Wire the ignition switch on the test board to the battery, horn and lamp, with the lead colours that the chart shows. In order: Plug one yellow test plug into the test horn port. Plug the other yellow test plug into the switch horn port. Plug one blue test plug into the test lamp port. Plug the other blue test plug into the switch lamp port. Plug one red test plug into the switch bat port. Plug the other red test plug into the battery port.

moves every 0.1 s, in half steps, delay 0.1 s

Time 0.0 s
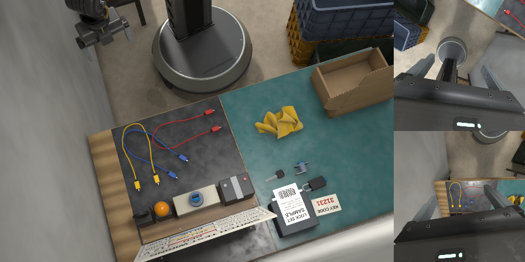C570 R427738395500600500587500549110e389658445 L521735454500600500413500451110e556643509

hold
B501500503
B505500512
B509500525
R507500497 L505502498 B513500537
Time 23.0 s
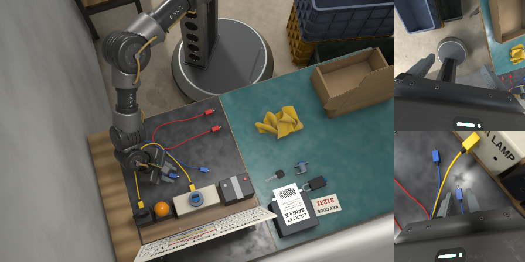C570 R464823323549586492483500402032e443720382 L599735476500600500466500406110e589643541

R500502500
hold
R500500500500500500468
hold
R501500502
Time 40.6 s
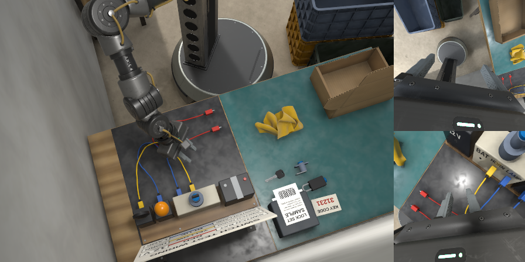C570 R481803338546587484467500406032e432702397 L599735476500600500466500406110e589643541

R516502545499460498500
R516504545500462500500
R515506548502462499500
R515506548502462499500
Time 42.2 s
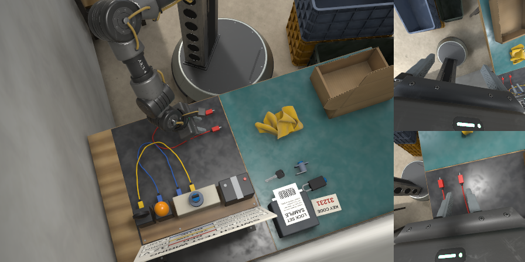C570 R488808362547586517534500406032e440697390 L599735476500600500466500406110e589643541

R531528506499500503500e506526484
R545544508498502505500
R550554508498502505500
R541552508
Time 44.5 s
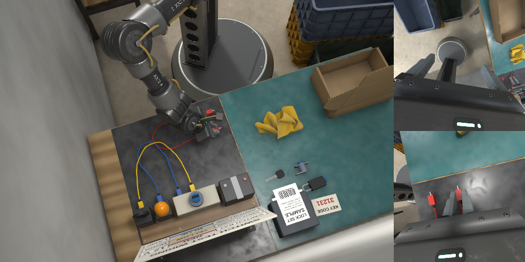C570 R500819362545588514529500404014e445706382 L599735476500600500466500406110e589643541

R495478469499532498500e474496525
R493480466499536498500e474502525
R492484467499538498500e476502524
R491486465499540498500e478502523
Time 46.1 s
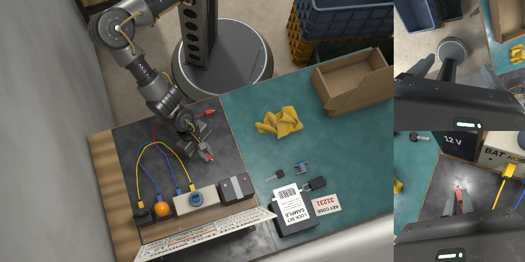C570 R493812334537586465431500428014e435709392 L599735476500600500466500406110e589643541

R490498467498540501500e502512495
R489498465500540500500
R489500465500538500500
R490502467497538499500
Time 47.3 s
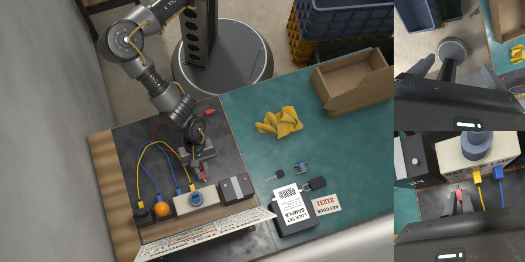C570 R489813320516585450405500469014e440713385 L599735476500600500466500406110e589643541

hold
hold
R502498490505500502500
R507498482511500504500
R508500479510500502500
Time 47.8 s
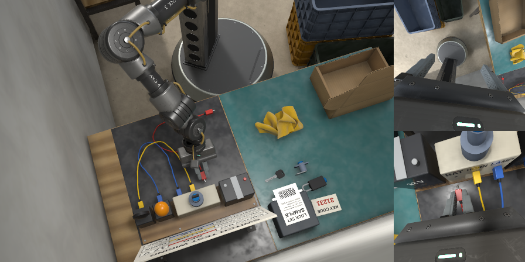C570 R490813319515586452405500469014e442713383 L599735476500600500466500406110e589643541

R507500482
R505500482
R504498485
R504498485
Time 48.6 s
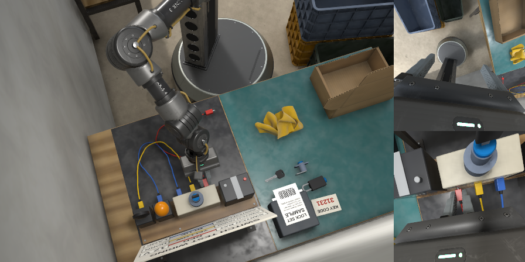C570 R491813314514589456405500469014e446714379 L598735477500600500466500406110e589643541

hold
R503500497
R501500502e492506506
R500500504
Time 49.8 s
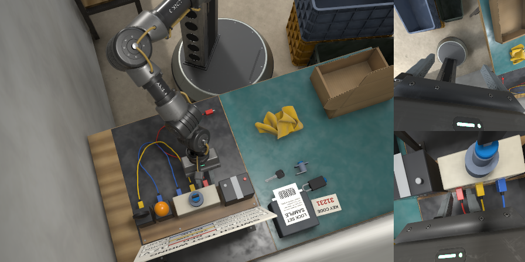C570 R492813314515588455405500470032e445715380 L599735476500600500466500406110e589643541

R496476520500496500500
R493472529500488500500
R496474535500478500500
R496480541500468500500
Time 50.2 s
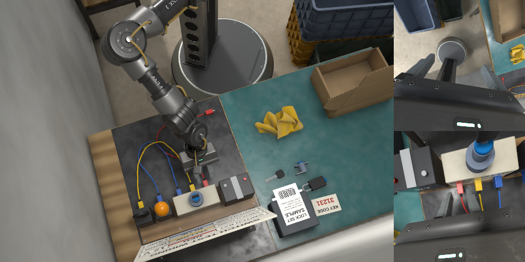C570 R491808319518588456408500462032e441711385 L599735476500600500466500406110e589643541

R496484545500464500500
R495486548500462500500e467486539
R496486550499462498500
R496490550499462498500
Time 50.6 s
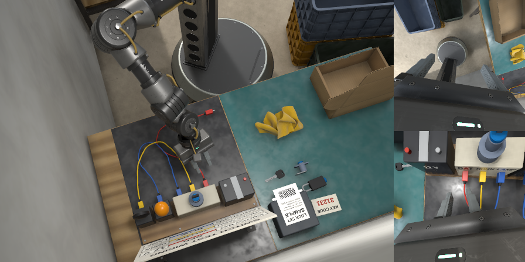C570 R490805328529588461420500440032e434708392 L599735476500600500466500406110e589643541

R496492550500462500500
R496494550500462500500
R496496550501460497500
R494496551501462497500
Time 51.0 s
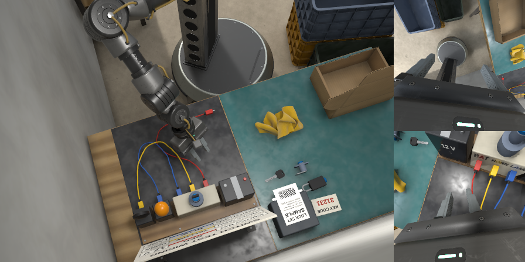C570 R489804338538587470439500420032e431704398 L599735476500600500466500406110e589643541

R492496552500462500500
R493498553500462500500e491488519
R494500551500462500500e492492517
R494500551501462497500
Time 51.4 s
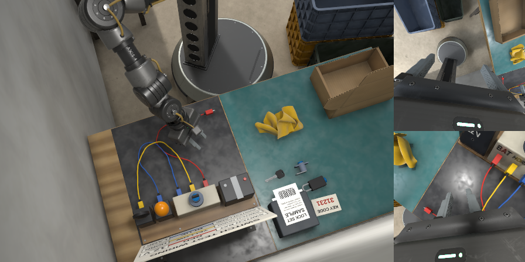C570 R488803349545587481463499407032e429702402 L599735476500600500466500406110e589643541

R493502553501462497500
R493502553502462499500
R493504553500462500500
R491504554500462500500
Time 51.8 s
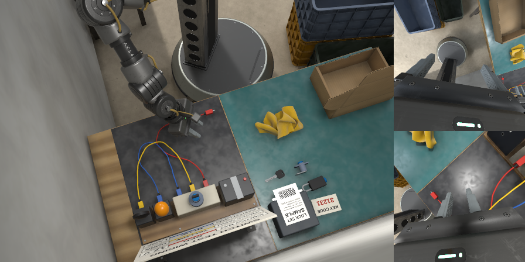C570 R486804359549587494489500401032e429699403 L599735476500600500466500406110e589643541

R492506556499462498500
R490508557502462499500
R490510557502462499500
R491512552500466500500
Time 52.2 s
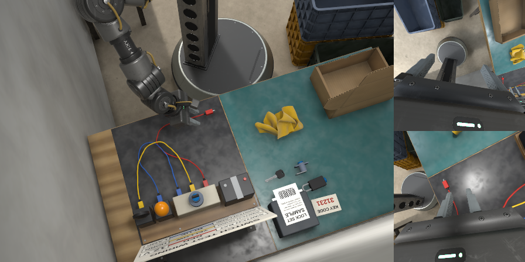C570 R484805371549587508516500401032e430696403 L599735476500600500466500406110e589643541

R494512544500474500500
R495510533500480500500
R494508525502486499500e499504498
R496506515502492499500
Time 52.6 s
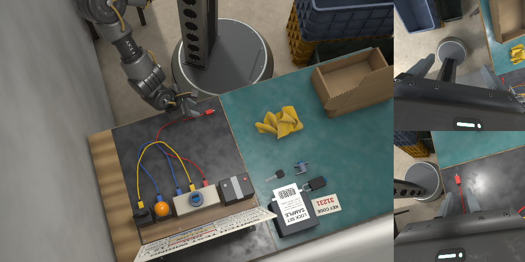C570 R483807378548587515531500405032e431695402 L599735476500600500466500406110e589643541

R499504507500496500500
hold
hold
hold
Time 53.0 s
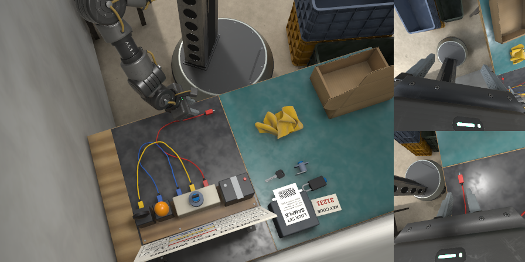C570 R483808379547587516532500405032e431696402 L599735476500600500466500406110e589643541

R514512502
R530526504499500503500
R544544506498500505500
R551554506498502505500
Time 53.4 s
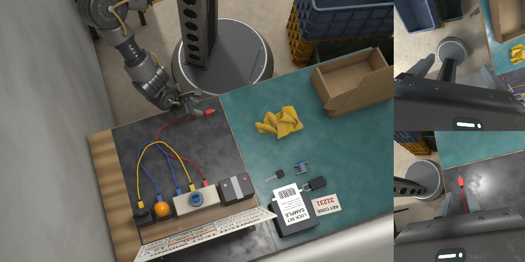C570 R488813380546587516532500405032e432700398 L599735476500600500466500406110e589643541

R544552506
R528542505499500503500
R515528504
R509518505
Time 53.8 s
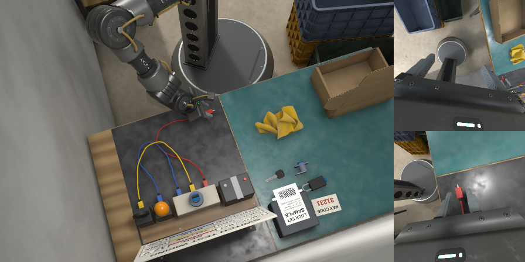C570 R495822381544588515532500405032e435707391 L599735476500600500466500406110e589643541

R505510502
hold
hold
R501500502
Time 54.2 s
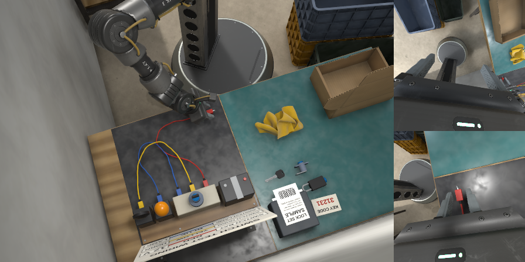C570 R495823381544588515532500405032e436708390 L599735476500600500466500406110e589643541

R501500502500500500468
hold
hold
hold
hold
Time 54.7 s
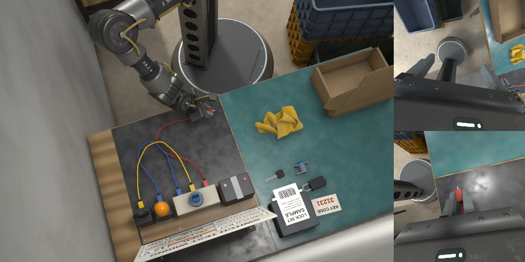C570 R495823381544588515532500405014e436708390 L599735476500600500466500406110e589643541

hold
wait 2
R503486492500502500500
R505474482500504500500
R508470474500512500500e492488512
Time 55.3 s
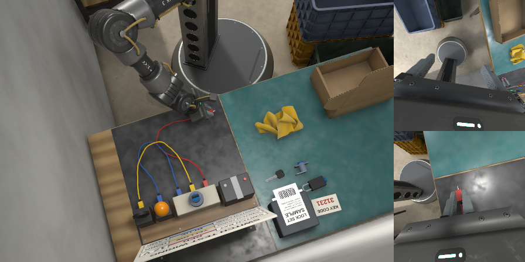C570 R496821379545588514531500405014e436707391 L599735476500600500466500406110e589643541

R510474469501524497500e488494516
R512476462501532497500e488500516
R514480457499536498500e489502514
R515482456499538498500e487506515
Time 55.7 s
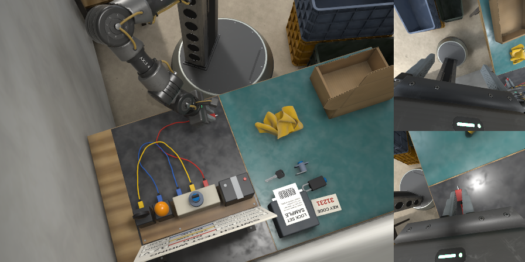C570 R498816372547588506512500401014e434706394 L599735476500600500466500406110e589643541

R514486457499540498500e490508511
R514488457500540500500e495508504
R512490458500538500500e498510501
R512490458499538498500
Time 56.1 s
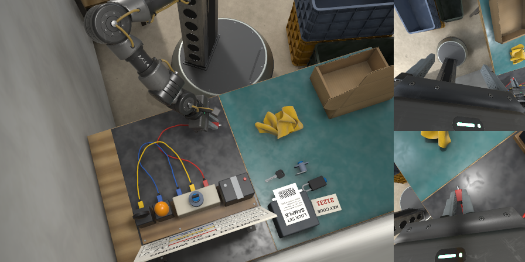C570 R501814363548588493484501401014e432708395 L599735476500600500466500406110e589643541

R514492457499538498500
R512494458499538498500
R512494458497538499500
R512494458497538499500
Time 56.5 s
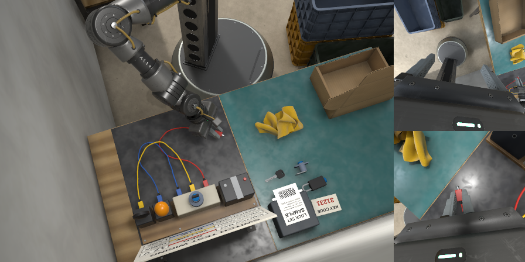C570 R503812354545587480458500409014e433710394 L599735476500600500466500406110e589643541

R512494458500538500500
R510496458500540500500
R510498458497540499500e511514484
R510498458497538499500e515514480
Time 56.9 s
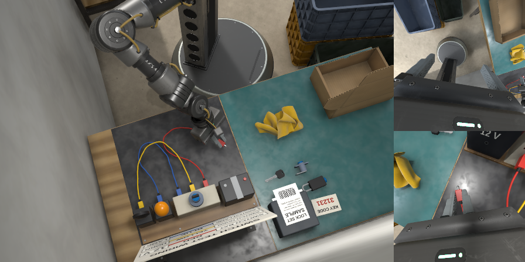C570 R505812346538586468435500424014e435712390 L599735476500600500466500406110e589643541

R510498458499538498500e520512476
R510498458500538500500e525510472
R510500458498538501500
R508500459498538501500
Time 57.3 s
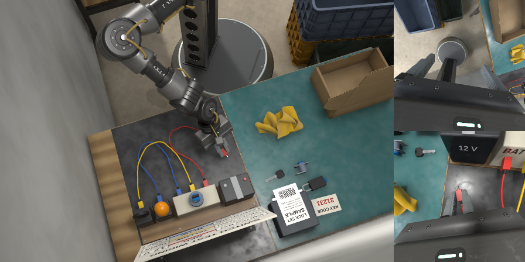C570 R507811337529586458417500444014e440714385 L599735476500600500466500406110e589643541

R509502461498538501500
R509502465498534501500
R507502471498528501500
R505502476500518500500
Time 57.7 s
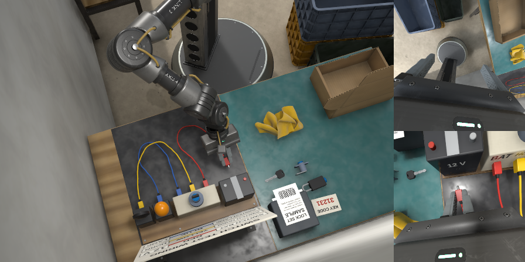C570 R509812330518586452406500465014e447716379 L599735476500600500466500406110e589643541

R504502480500510500500
R505502487
R503502492
hold
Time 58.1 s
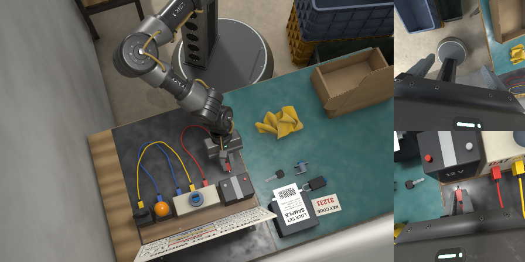C570 R510813327516586451405500469014e449716376 L599735476500600500466500406110e589643541

hold
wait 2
R504500489
R506500480
R508500479
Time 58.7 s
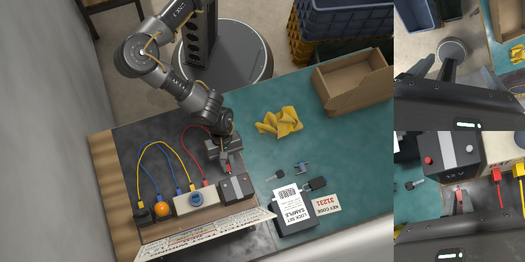C570 R510813325516586451405500469014e450717376 L599735476500600500466500406110e589643541

R505500482
R506498484
R504498485
R504498485
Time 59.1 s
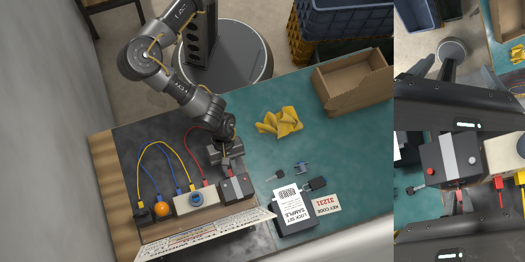C570 R511813321515586451405500469014e452717374 L599735476500600500466500406110e589643541

R507498482
R508498479
R508500479
R508500479
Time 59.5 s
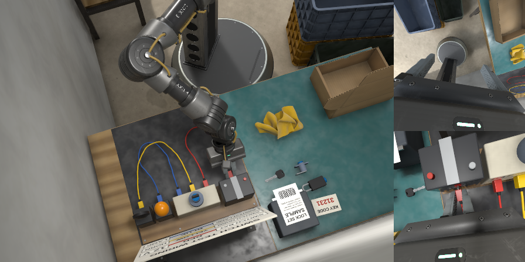C570 R512813319515586452405500469014e454717373 L598735477500600500466500406110e589643541

R506500489
R503500497
R501500502
R502500504
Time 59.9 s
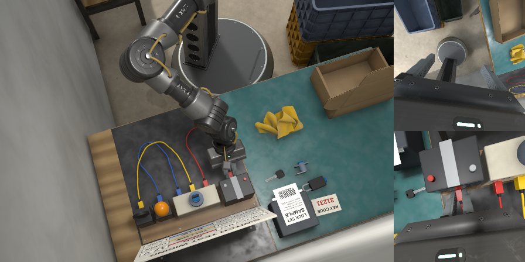C570 R512813319515586451405500469014e453717374 L599735476500600500466500406110e589643541

hold
R502498504
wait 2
R502498504500500500518
hold
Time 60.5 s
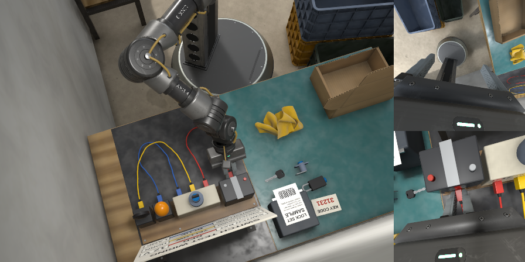C570 R512813319516586451405500469018e453717374 L599735476500600500466500406110e589643541

hold
hold
R499492503500500500504e492504506
R498476510
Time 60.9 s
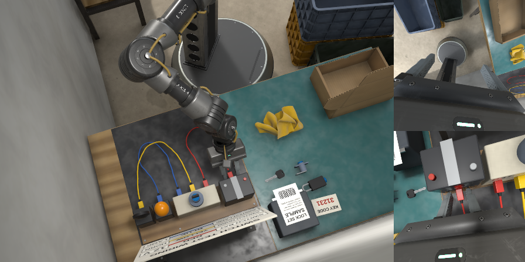C570 R512812320516586451405500469036e453717374 L599735476500600500466500406110e589643541

R494456520499500498507
R488440532
R484428547500500500507
R481420561
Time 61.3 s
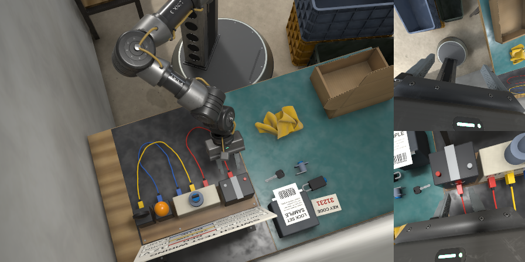C570 R510801326516585450405500469050e446714379 L599735476500600500466500406110e589643541

R479424566e458470543
R481436561e466476537
R484454549
R490468535
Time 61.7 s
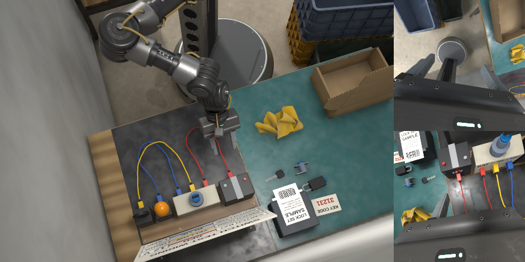C570 R506788338516585450405500469050e439708387 L599735476500600500466500406110e589643541

R493482523
R497490512
hold
R501498502
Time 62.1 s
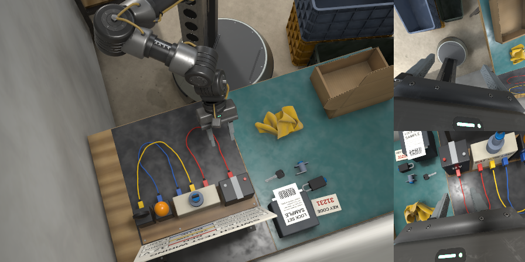C570 R505785341516585451405500469050e437706389 L599735476500600500466500406110e589643541

hold
hold
hold
hold
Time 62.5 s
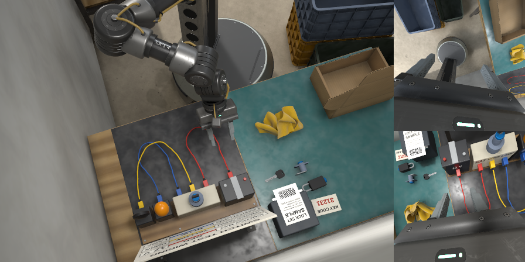C570 R505785341516586451405500469050e438706389 L599735476500600500466500406110e589643541

hold
hold
hold
hold
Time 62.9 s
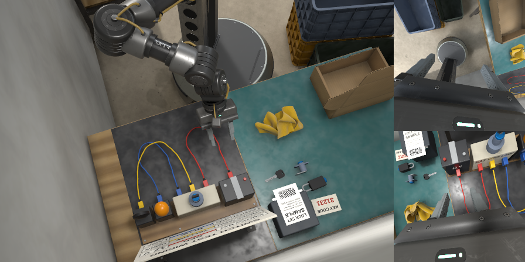C570 R505785341516586451405500469050e438706389 L599735476500600500466500406110e589643541

done
